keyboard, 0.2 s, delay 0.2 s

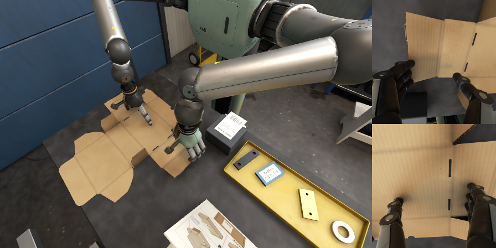R -248 615 494, 0 100 0, -70 0 71, 126, tips 0 -75 145, 23 74 146, 0 75 147, -23 74 146. L -27 571 294, -8 99 8, -69 -11 71, 85, tips 0 49 145, 23 -46 147, 0 -54 146, -23 -51 147. Base. Camera 632, -4 82 57, 100 5 0

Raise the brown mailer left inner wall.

R> x9 L> d22 f9 s22 x24 index 0 -6 0 middle 0 -1 0 ring 0 -8 0 B 0 0 -0.1
